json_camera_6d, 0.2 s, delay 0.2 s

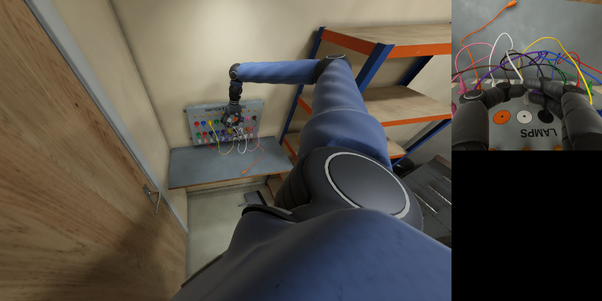R 38 -175 1066, -7 67 74, -98 8 -17, 0, tips 0 -14 158, 15 3 160, -15 14 161. Base. Head -44 46. Camera 914, 0 -69 -73
{"arm": {"position": [0.038, -0.175, 1.066], "rotation": [0.170, 0.736, -0.655, -0.983, 0.078, -0.168], "gripper": 0.000, "thumb": [0.000, -0.014, 0.158], "index": [0.015, 0.003, 0.160], "middle": [-0.015, 0.014, 0.161]}, "base": [0.000, 0.000, 0.000], "head": [-0.772, 0.809]}

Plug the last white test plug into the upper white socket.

{"arm": {"position": [0.037, -0.178, 1.070], "rotation": [0.136, 0.745, -0.653, -0.988, 0.054, -0.144], "gripper": 0.000, "thumb": [0.000, 0.000, 0.150], "index": [0.015, -0.008, 0.153], "middle": [-0.015, -0.001, 0.154]}, "base": [0.000, 0.000, 0.000], "head": [-0.772, 0.808]}
